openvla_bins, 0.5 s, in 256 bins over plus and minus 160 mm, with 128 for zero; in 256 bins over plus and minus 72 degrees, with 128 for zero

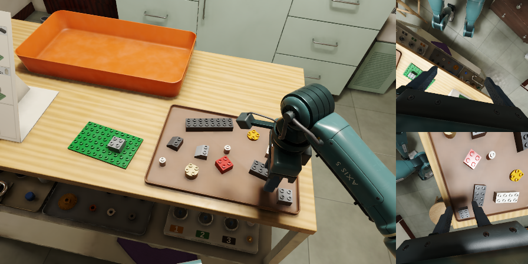R 153 92 593, -7 62 78, 19 -76 62, 45. L -393 56 400, -7 63 77, -98 11 -17, 110. Base. Camera 589, 7 -63 -78

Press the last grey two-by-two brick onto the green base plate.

160 148 137 128 127 126 105 128 128 128 128 128 128 255 128 128 128
